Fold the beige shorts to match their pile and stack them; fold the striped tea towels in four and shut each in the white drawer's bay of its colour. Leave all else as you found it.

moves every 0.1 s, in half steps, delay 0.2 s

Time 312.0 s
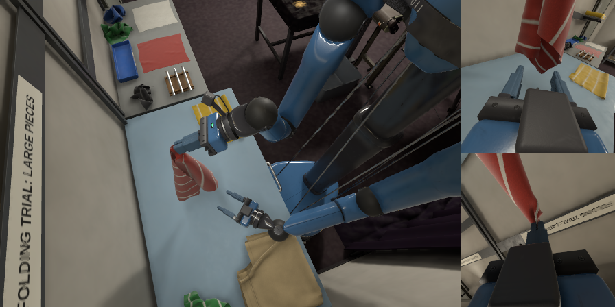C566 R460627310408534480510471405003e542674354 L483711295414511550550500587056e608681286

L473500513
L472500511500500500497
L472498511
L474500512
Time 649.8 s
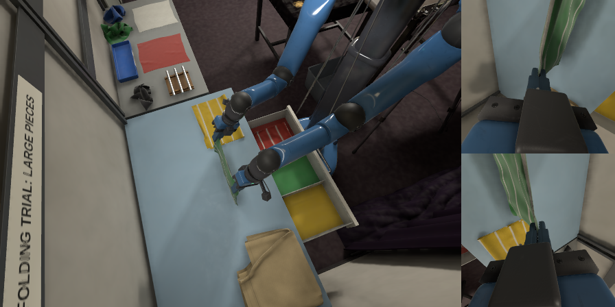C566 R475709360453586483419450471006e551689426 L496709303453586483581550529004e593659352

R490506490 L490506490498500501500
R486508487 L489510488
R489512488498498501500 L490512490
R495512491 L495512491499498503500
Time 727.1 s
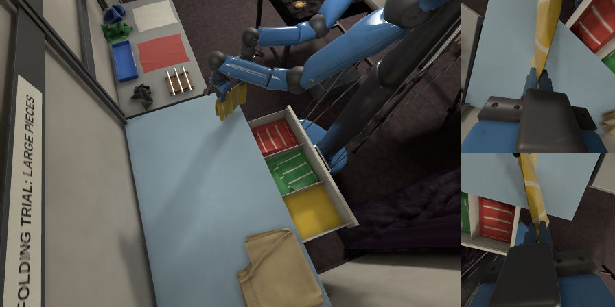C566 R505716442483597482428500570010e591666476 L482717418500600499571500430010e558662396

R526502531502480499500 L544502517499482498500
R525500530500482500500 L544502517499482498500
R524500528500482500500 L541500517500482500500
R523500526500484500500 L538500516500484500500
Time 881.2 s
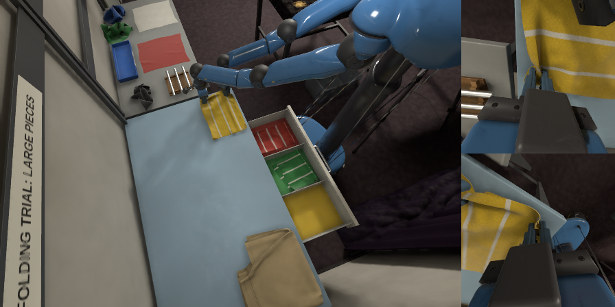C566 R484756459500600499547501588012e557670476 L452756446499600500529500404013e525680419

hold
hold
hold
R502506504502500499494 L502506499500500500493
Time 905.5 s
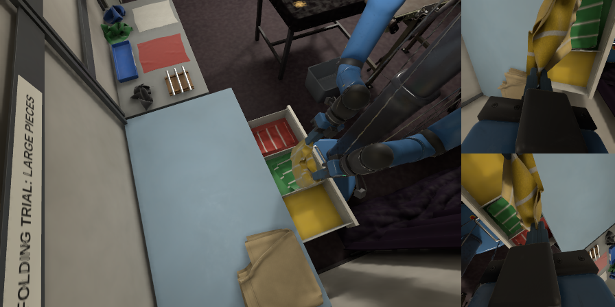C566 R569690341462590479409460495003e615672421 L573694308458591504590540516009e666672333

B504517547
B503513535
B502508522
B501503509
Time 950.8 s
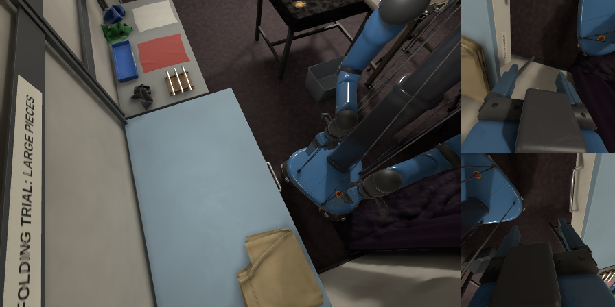C566 R589730354484599494408483466080e624686432 L606731296476597491591525533080e693690330

done
